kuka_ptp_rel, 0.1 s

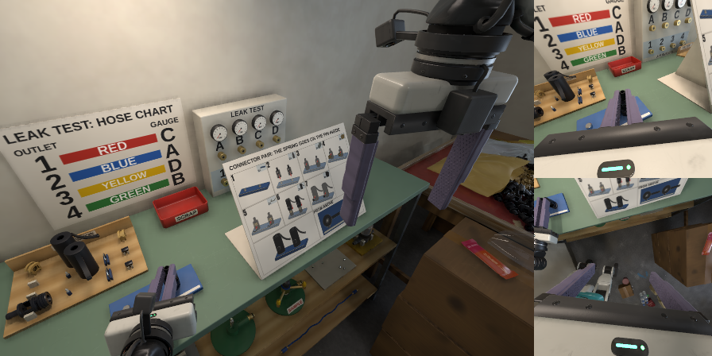R joints 109 55 -72 112 -66 115 -115, 364 -248 339, 0 0 -100, 0 -100 0, 128. L joints 37 35 -79 117 -28 -80 87, 531 116 79, 94 2 -34, 2 -100 0, 12. Torso joints 390. Base. Camera 156 -20 557, 80 -19 -56, -23 -97 0

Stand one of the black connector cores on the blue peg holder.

L: GRIP(27.4)
